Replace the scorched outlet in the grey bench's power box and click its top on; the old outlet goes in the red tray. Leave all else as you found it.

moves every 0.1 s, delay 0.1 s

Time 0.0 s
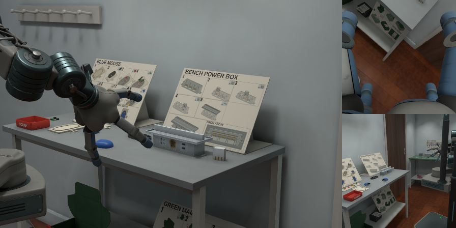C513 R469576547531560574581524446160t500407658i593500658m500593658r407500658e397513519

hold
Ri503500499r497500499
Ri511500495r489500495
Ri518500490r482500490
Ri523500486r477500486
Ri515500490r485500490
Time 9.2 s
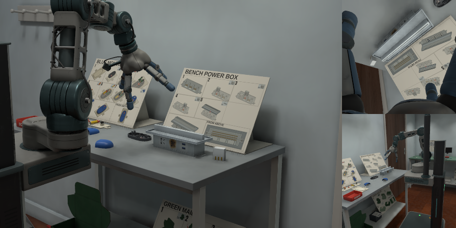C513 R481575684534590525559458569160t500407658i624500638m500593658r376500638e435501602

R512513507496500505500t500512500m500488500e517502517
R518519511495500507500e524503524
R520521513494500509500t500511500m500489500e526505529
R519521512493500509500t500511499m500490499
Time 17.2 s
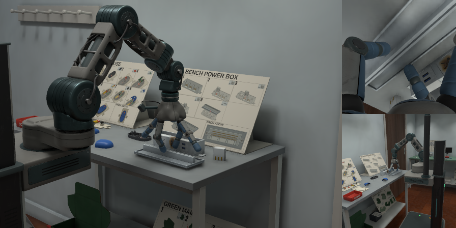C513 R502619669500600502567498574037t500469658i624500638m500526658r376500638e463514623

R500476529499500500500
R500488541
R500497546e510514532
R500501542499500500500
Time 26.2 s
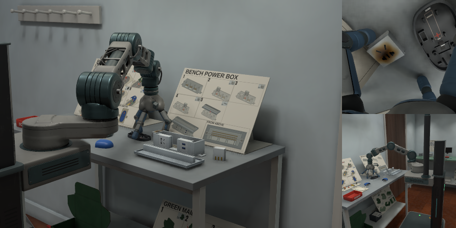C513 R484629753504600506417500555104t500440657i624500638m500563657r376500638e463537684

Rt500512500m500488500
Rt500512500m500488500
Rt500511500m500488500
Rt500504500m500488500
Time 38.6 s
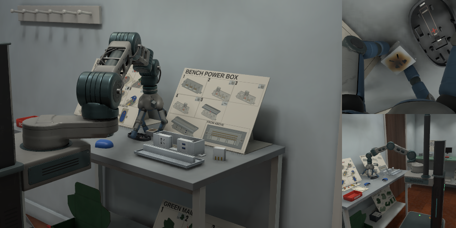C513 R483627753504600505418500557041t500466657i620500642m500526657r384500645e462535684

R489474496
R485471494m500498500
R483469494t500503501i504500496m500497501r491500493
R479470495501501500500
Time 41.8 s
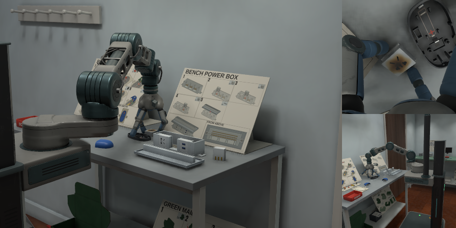C513 R482628753501600502417500555051t500465657i624500638m500535657r376500638e464537687

Rt500504500m500495500
Rt500504500m500495500
Rt500504500m500495500
Rt500501500m500497499r501500501
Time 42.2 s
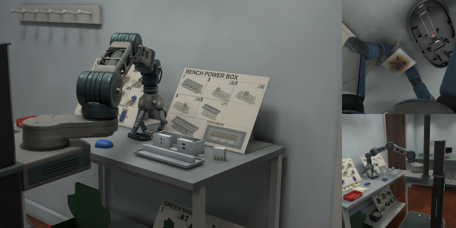C513 R482628753501600502417500556040t500470657i624500638m500529658r376500638e464537687

Rt500502499i497500503m500495498r505500505
R500499500i495500504r507500506
R500498500t500505499i494500505m500493498r507500506
R500496500i495500504
R500495499i493500505r505500504
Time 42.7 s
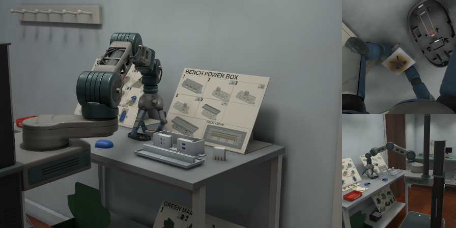C513 R482628753501600502417500556036t500471657i619500643m500527657r383500644e464537687

R499492499i493500505
R499490499i493500505e499498495
R499489499
R499489499
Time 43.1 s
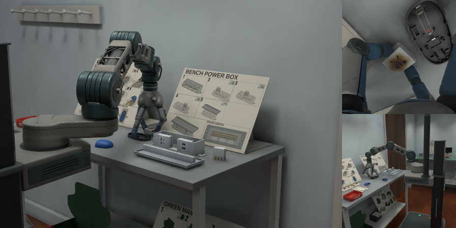C513 R482624753501600502417500556036t500472657i611500648m500527657r386500647e463536685

R499489499
R499493499
hold
hold
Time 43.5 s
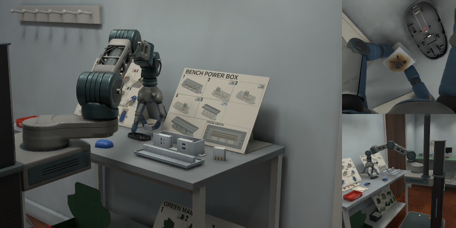C513 R482621752501600502417500556036t500472657i610500649m500527657r387500647e463534684

hold
R494491498
R488482497
R483475495
R480473495500501500500
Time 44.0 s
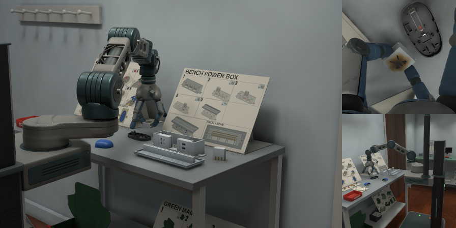C513 R478616751501600502417500555036t500472657i610500649m500527657r387500647e461530682

R473472497502502501500
R466475501504503501500
R460480505506504501500
R456485509508505501500
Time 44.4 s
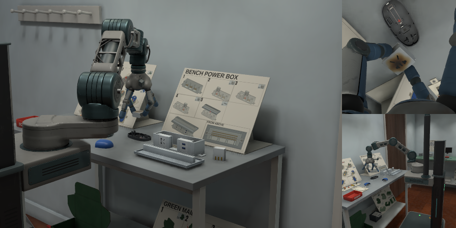C513 R468606751501600505418498558036t500472657i610500649m500527657r387500647e456525678

R452490512510507502500e482495488
R449494514511508503500e481497490
R448497516511508503500
R448498517510508502500
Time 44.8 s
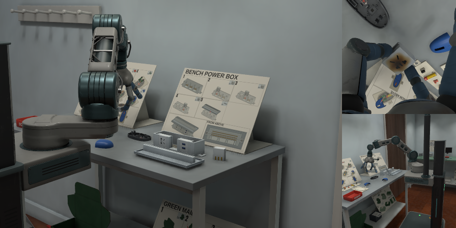C513 R448602756500598519424488564036t500472657i610500649m500527657r387500647e448521673

R448499516508508502500
R448498516507508502500
R448499517505508502500
R447500518503508502500
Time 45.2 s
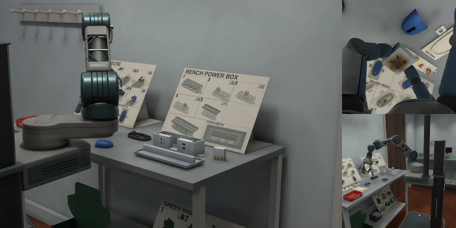C513 R424601764500595531434476572036t500472657i610500649m500527657r387500647e436521676

R447501517501509501500e469512521
R448502517499509501500e468515525
R448502517497508502500e468516529
R448503518496508502500
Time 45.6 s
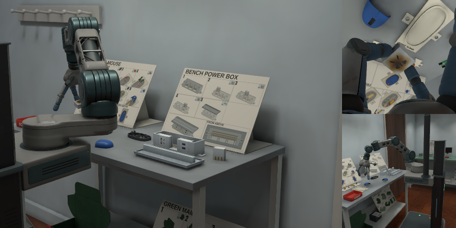C513 R404601770502595532443475578036t500472657i610500649m500527657r387500647e426525683

R448504518494508502500
R447505518492508502500
R448505519490508502500
R448505519489508502500
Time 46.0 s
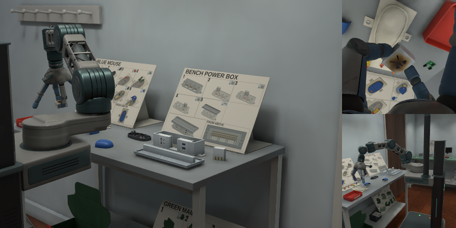C513 R382603778502597523454481587036t500472657i610500649m500527657r387500647e411532698

R449506518489508502500
R451506517489507502500e449533538
R460504514491506502500e452533531
R471503510494505501500e461525520
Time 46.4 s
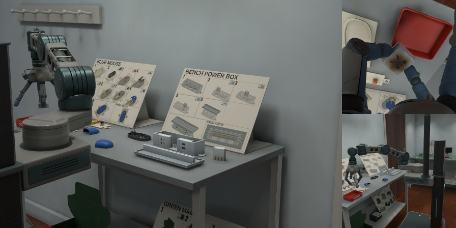C513 R361605785501600506465495594036t500472657i610500649m500527657r387500647e390543716

R485501505e478510508
hold
hold
hold
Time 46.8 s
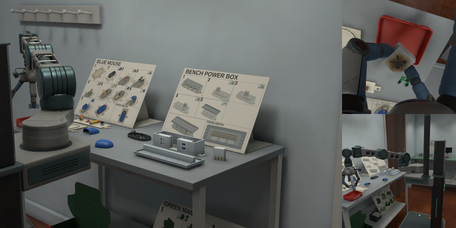C513 R353606787500600500469500595036t500472657i610500649m500527657r387500647e379550721

hold
R498510501
R497521501m500497499r499500499
R496530501500499500500i501500499
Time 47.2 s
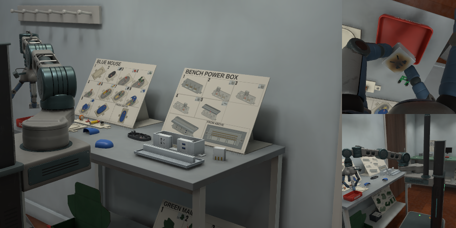C513 R353609788500600500469500595036t500472657i610500649m500527657r387500647e379553721

R498532501i502500498
R499532501t500502499i503500498m500497499r501500500
R500528500i503500498
R500520500i503500498r499500500
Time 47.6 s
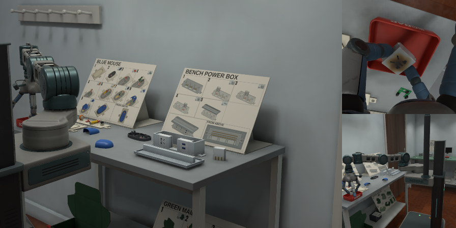C513 R352620788500600500469500595036t500472657i611500648m500527657r386500646e380563722

R500511500i501500499m500498499
R500506500t500501500i499500500m500499500r499500500
R500503500t500499500m500501500
Rt500496500i499500501m500503500r501500501
